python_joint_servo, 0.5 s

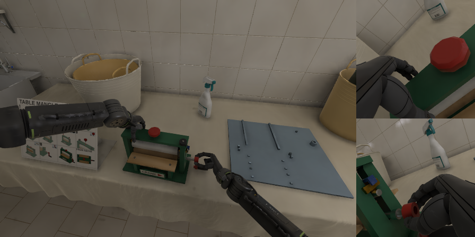R joints 9 32 -33 89 -24 1 127, 557 -125 80, 40 86 -31, 92 -37 16, 17, tips 11 23 104, 20 53 106, 5 51 105, -9 36 47, -18 35 43. L joints 98 33 -116 86 69 -40 50, 631 124 190, 0 0 -100, -95 30 0, 69, tips 12 1 104, 20 -80 105, 5 -80 105, -8 -34 55, -18 -33 50. Torso joints 746. Base. Camera 139 -9 663, 77 -6 -63, -7 -100 0
right.servo_j([0.164, 0.564, -0.581, 1.559, -0.412, 0.014, 2.224])
right.gripper.move(0.017)
right.move_thumb(0.011, 0.023, 0.104)
right.move_index(0.020, 0.053, 0.106)
right.move_middle(0.005, 0.051, 0.105)
right.move_ring(-0.009, 0.036, 0.047)
right.move_little(-0.018, 0.035, 0.043)
left.servo_j([1.715, 0.579, -2.029, 1.501, 1.206, -0.703, 0.876])
left.gripper.move(0.069)
left.move_thumb(0.012, 0.001, 0.104)
left.move_index(0.020, -0.080, 0.105)
left.move_middle(0.005, -0.080, 0.105)
left.move_ring(-0.008, -0.034, 0.055)
left.move_little(-0.018, -0.033, 0.050)
torso.move(0.746)
base.move(0.000, 0.000, 0.000)

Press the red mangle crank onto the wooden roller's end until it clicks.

right.servo_j([0.180, 0.563, -0.595, 1.562, -0.406, -0.001, 2.227])
right.gripper.move(0.002)
right.move_thumb(0.017, 0.045, 0.097)
right.move_index(0.018, 0.038, 0.100)
right.move_middle(0.005, 0.041, 0.101)
left.servo_j([1.713, 0.579, -2.029, 1.499, 1.208, -0.701, 0.872])
left.move_little(-0.017, -0.033, 0.049)
